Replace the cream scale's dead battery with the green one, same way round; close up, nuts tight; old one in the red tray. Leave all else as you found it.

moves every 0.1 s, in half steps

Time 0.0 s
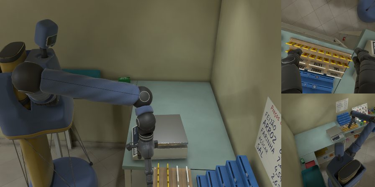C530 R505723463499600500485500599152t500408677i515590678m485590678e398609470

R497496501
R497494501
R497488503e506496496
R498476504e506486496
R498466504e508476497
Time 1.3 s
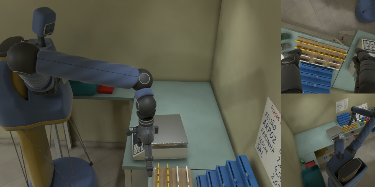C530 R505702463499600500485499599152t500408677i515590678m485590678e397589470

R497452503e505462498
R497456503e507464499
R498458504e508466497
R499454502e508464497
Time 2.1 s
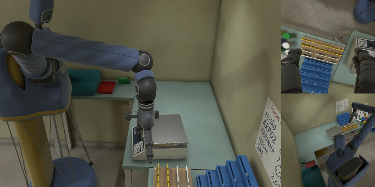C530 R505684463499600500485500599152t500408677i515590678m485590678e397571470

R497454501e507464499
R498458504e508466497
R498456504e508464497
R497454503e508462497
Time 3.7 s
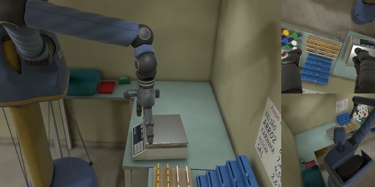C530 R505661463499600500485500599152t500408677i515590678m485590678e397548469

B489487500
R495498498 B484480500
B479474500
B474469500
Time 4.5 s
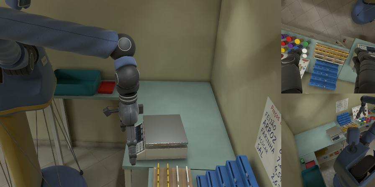C530 R489662434499600500485499599152t500408677i515590678m485590678e382548443

B467460500
B469462500
B472466500
B476471500
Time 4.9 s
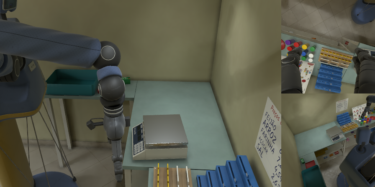C530 R478662417499600501485499599152t500408677i515590678m485590678e372548426

B480476500
B486483500
B491489500
hold
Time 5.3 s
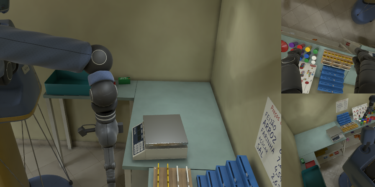C530 R474662410499600500485499599152t500408677i515590678m485590678e367547417

B496503498
B491509496
B484515495
B478521493
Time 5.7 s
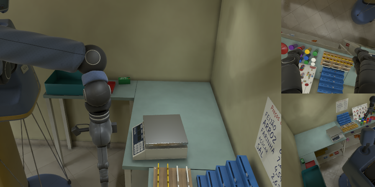C530 R467662412499600500486499599152t500408677i515590678m485590678e360547419

B472526491
B466531489
B462535487
B458539486
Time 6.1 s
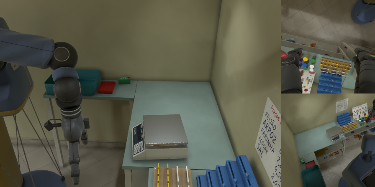C530 R444661418499600500489499599152t500408677i515590678m485590678e339547428

B454542485
B451545483
B449548482
B448549482
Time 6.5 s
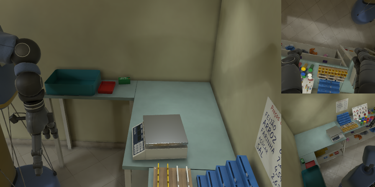C530 R412661428499600501494499600152t500408677i515590678m485590678e309547442

B447549482
B447549482
B447549482
B449548482
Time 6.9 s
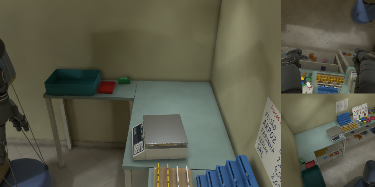C530 R379662440499600501500499600152t500408677i515590678m485590678e277548460

B451545483
B454542484
B457540486
B462536487
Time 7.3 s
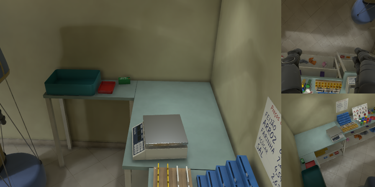C530 R351662451499600501504499600152t500408677i515590678m485590678e249548477

B467531488
B472526490
B477521492
B483515494
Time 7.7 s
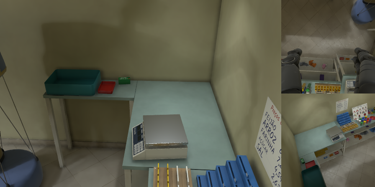C530 R335661459499600500507500600152t500408677i515590678m485590678e233548488

B489510497
hold
hold
hold
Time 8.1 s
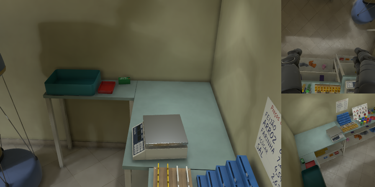C530 R333662460499600501507499600152t500408677i515590678m485590678e229548490

hold
hold
hold
hold
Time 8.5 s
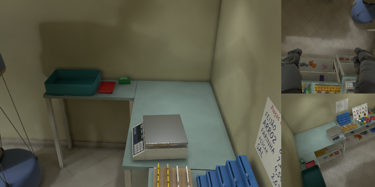C530 R332661460499600500507500600152t500408677i515590678m485590678e228548490

hold
hold
hold
R497496503
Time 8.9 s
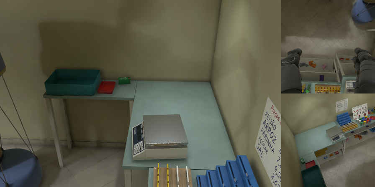C530 R333662460499600501507499600152t500408677i515590678m485590678e229548490

R496498500
R496500498501498498500
R497504497500498496500
R498506495501498494500
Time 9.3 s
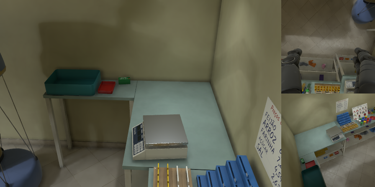C530 R332663459501600501506499600152t500408677i515590678m485590678e227549490

R497508492501498494500
R498508490501498494500
R498510490501496494500
R498514490501496492500e490520487
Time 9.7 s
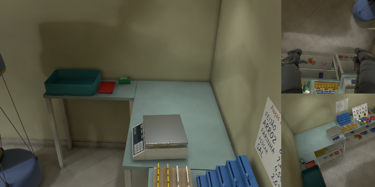C530 R333665456506600502504498600152t500408677i515590678m485590678e224552487

R499518488501496492500e487524485
R499518487502496490500
R501520487502494490500
R502524486500494489500
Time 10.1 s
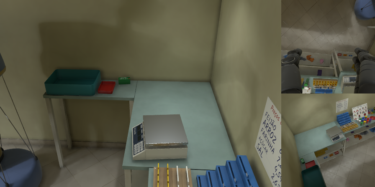C530 R333671453512599504500496600152t500408677i515590678m485590678e220557484

R504524486501494487500
R506528487502494486500
R509530489502494486500
R510534491500494485500
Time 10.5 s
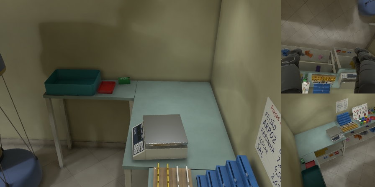C530 R336677450521597507495494600152t500408677i515590678m485590678e214566480

R513534490500492485500
R518534495500492485500
R521536496501492483500
R525540498499492482500
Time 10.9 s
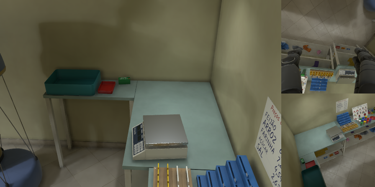C530 R340686448532594509488494599152t500408677i515590678m485590678e210575476

R528540501500492480500e486568477
R533540506500492480500e488570477
R537540510500490480500e494572478
R541540511500490480500e498572480
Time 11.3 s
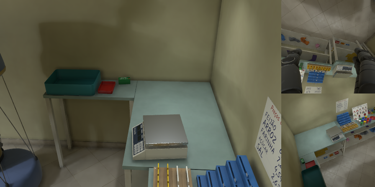C530 R348695449544589512480496598152t500408677i515590678m485590678e207588471

R546538516498492480500e502574481
R552538521498492480500e505572483
R556536527499490478500e509572484
R560534528499490478500e511576485
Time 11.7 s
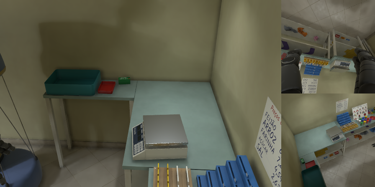C530 R360704454555582516473500596152t500408677i515590678m485590678e208602468

R564530533497490477500e515578487
R570526539497490477500e525572489
R574522545497490477500e528570490
R577518549495492476500e532568492
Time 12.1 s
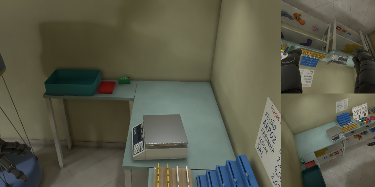C530 R376710462566572519466506594152t500408677i515590678m485590678e212617466

R579514554495492476500e536566494
R582510558495492476500
R580506561496490479500
R584500567494490478500
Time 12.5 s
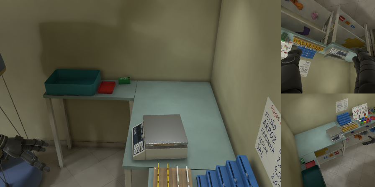C530 R394712475575562522461514591152t500408677i515590678m485590678e220630465

R586494568495492476500e552552501
R584490572493492475500e557548503
R588484578492492474500e563548506
R588486584490492478500e568546508
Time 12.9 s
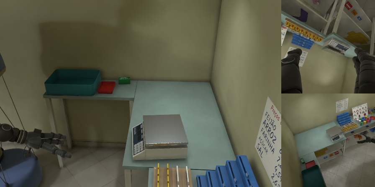C530 R413710490583550524459525588152t500408677i515590678m485590678e232640466

R578486576489492480500e561536509
R574486576487492479500e565532511
R570490574485492480500e564530513
R568492574480494480500e568526514
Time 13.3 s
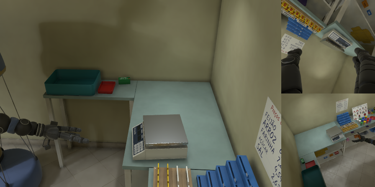C530 R429708506588540525458540582152t500408677i515590678m485590678e245647468

R562496568478494481500e563520515
R555500568475496482500e561518516
R553502564471496485500e564512517
R549504563471496487500e562512518
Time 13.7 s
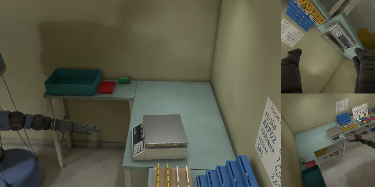C530 R441709520592534522461560570152t500408677i515590678m485590678e258650472

R544502559471496487500e564506519
R541502557471498487500e559502519
R537500555471498487500e561498520
R534498552470498489500e555498520
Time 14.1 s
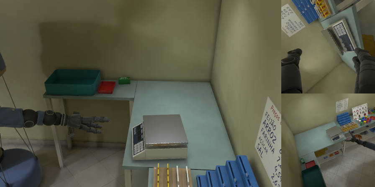C530 R450710532594529517466577555152t500408677i515590678m485590678e271649476

R531496549472498490500e550498520
R527494547472500490500e552494521
R525492542473500492500e550488520
R524490541475500493500e544492519
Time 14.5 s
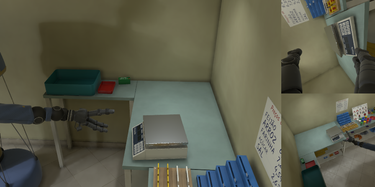C530 R456709541596526513471588537152t500408677i515590678m485590678e281647480

R522486536475500491500e544488519
R517490536477500492500e544486519
R517488531478500495500e536490518
R514486528478500495500e532490516
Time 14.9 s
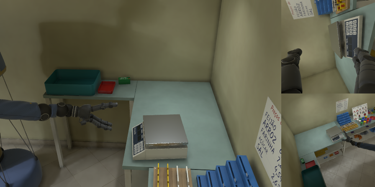C530 R461707547597523509476595522152t500408677i515590678m485590678e289644484

R511488525481500494500e532488516
R511488525483500495500e530490515
R511486520485500495500e529486515
R508488517485500495500e527490514
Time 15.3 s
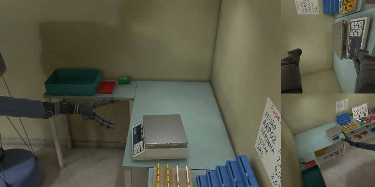C530 R463705551598520506480598509152t500408677i515590678m485590678e295641487

R506488516486500496500e523496512
R505488513488502497500e515496511
R501492512492500499500e516494509
R500492509492500499500
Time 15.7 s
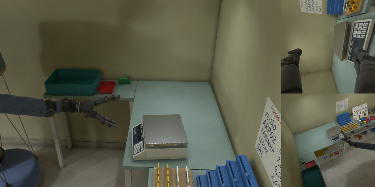C530 R464704553598518505482598502152t500408677i515590678m485590678e298639489

R501494507
R502490505496500498500
hold
R498496504
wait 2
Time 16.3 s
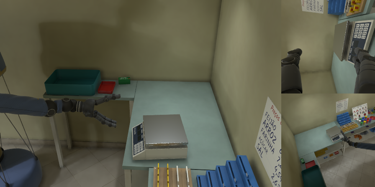C530 R465704554598518504482598499152t500408677i515590678m485590678e299638489

hold
hold
hold
R496492505
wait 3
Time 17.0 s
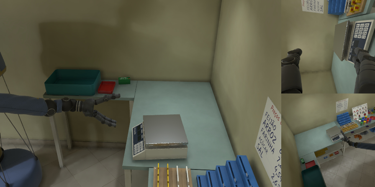C530 R465703554598518504482598499152t500408677i515590678m485590678e299638489

R518528504499502497500t500507500i500493500m500493500
R538560503500502496500t500512500i500488500m500488500e551542538
R555576504500500496500t500511500i500489500m500489500e562550549
R560566502500500496500t500509499i500490499m500490499e558548552
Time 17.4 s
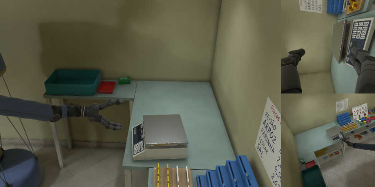C530 R472713555599515504485599499137t500419677i515579679m485579679e307644495

R559548504t500507500i500489500m500489500e554542552
R557528505t500506500i500489500m500489500e549532548
R550516505t500506500i500488500m500488500e543526541
R540512502t500507500i500489500m500489500e533522534
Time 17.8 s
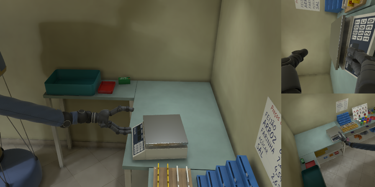C530 R485722555599514504486599500116t500427677i515566678m485566678e316650504

R522504501t500507500i500490500m500490500e521514522
Rt500508500i500495500m500495500
Rt500509500i500496500m500496500
R497494501t500509500
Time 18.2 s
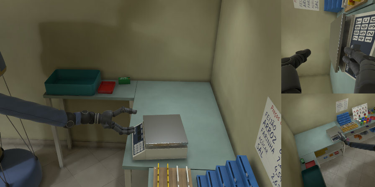C530 R488723555599514504486599500097t500437677i515557678m485557678e318651507

Rt500508500i500490499m500490499
Rt500499500i500499500m500499500
Rt500499500i500503500m500503500
Rt500523499
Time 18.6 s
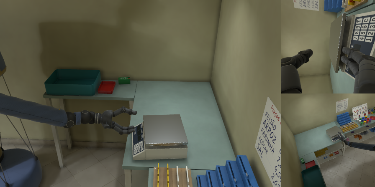C530 R488723555599514504486599500090t500441677i515554678m485554678e318651507

Rt500532501i500503500m500503500
Rt500543491
Rt500541486
Rt500537483
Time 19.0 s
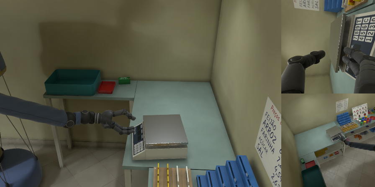C530 R488723555599514504486599500047t500487670i515556678m485556678e318651507

Rt500529486
hold
hold
hold
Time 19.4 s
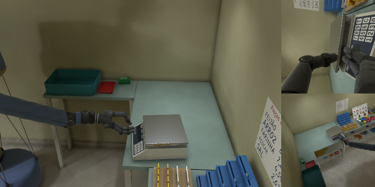C530 R488723555599514504486599500019t500515657i515556678m485556678e318651507

R501498503499500497500
R514508504
R529520504500500496500t500501496
R540524504500500496500t500502494
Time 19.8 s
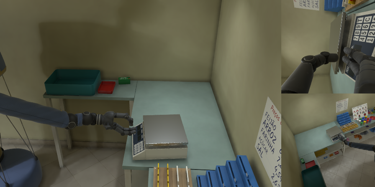C530 R491725555599512504488599499017t500516655i515556678m485556678e321654510

R541524507500500496500t500502494
R541512505t500501496
R542500503
R544486504
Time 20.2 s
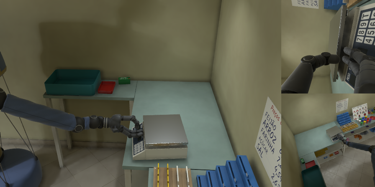C530 R501729556599510504490599499015t500518649i515556678m485556678e327660519

R542480503500500500500
R542478503t500500501
R543480501e535510546
R544486504t500500502i500498500m500498500e538510554
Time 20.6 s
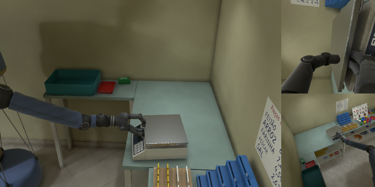C530 R510726556599510504490599500016t500518649i515557678m485557678e332660526

R545494502t500500501
R542494503t500500498i500497500m500497500
R535494504t500500497m500497500
R521494503i500497500m500496500
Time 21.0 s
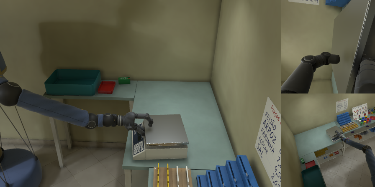C530 R520726557599510504490599499015t500519648i515556678m485556678e338663536

hold
Ri500498501m500498501
Ri500499501m500499501
Rt500500501i500489500m500489500
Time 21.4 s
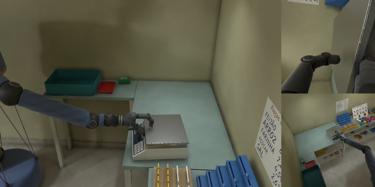C530 R520726557599511504489599500015t500519648i515556678m485556678e338663537

Ri500474500m500474500
Rt500500502i500476500m500476500
Rt500500502i500485500m500485500
Rt500500501i500489499m500489499
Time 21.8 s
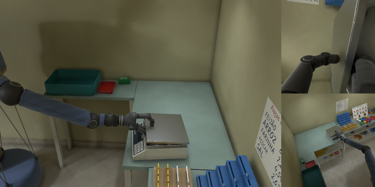C530 R521726557599511504489599499000t500517651i515539679m485539679e339663537

Rt500501495
Rt500499495
hold
R497492503
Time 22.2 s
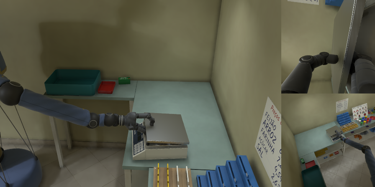C530 R521726557599511504489599499000t500514649i515536679m485536679e339663537

hold
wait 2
Rt500514485
Rt500521476
Rt500523472
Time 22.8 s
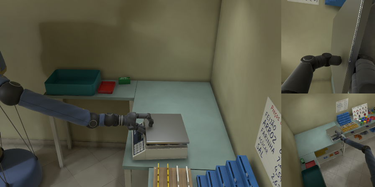C530 R521726557599511504489599499000t500522642i515542680m485542680e338663537

Rt500521470
Rt500519470
Rt500517473
hold
